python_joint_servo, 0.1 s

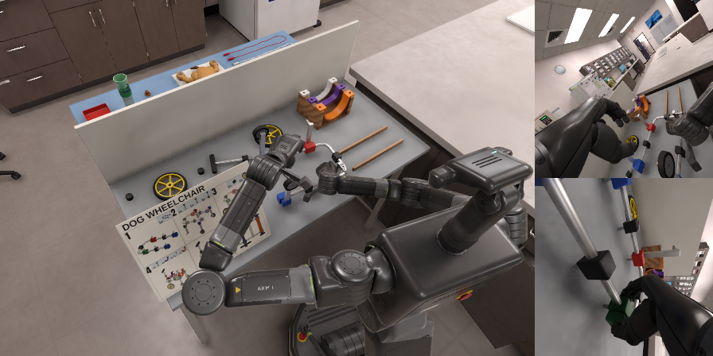R joints 49 2 -72 78 -4 -102 42, 502 -39 50, 4 -62 -79, 100 8 -1, 39, tips 14 15 124, 23 69 125, 7 69 125, -10 42 59, -21 42 53. L joints 75 79 -52 127 96 -45 6, 408 200 392, 33 -33 -88, -62 63 -47, 34, tips 16 -22 124, 24 -71 125, 6 -72 126, -10 -41 66, -22 -39 60. Torso joints 389. Base. Camera -179 521 1179, 55 -22 -81, -33 -94 3
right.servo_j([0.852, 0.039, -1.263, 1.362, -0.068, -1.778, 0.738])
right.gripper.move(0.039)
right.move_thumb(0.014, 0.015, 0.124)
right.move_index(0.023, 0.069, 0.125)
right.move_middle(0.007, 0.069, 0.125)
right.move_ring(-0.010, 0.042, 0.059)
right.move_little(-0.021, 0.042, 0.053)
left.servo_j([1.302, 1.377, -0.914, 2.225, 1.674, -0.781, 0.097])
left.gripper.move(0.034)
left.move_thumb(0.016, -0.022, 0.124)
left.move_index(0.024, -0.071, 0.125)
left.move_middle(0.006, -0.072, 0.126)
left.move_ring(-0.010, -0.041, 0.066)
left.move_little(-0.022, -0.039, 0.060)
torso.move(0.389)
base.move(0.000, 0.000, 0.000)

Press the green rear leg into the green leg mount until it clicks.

right.servo_j([0.850, 0.042, -1.267, 1.369, -0.076, -1.776, 0.745])
right.gripper.move(0.024)
right.move_thumb(0.019, 0.060, 0.109)
right.move_index(0.021, 0.049, 0.119)
right.move_middle(0.005, 0.050, 0.117)
right.move_ring(-0.010, 0.043, 0.056)
right.move_little(-0.021, 0.042, 0.052)
left.move_thumb(0.015, -0.022, 0.124)
left.move_middle(0.007, -0.072, 0.125)
left.move_ring(-0.010, -0.041, 0.065)
left.move_little(-0.021, -0.039, 0.060)
